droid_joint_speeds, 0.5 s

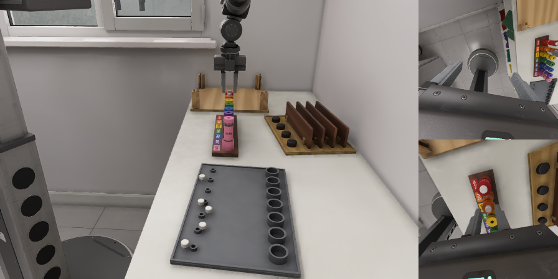R joints 70 45 -93 81 -70 -11 97, 524 -381 147, 0 0 -100, 47 -88 0, 29. L joints 133 -8 -134 106 -32 29 -157, 457 10 418, 0 0 -100, 0 -100 0, 110. Torso joints 908. Camera -478 -911 473, 77 47 -42, 52 -85 0

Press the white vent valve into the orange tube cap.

[0.01, 0.01, 0.01, 0.02, -0.01, 0.00, 0.01, 1.00, 0.00, 0.00, 0.00, 0.00, 0.00, 0.00, 0.00, 0.00, 0.000]
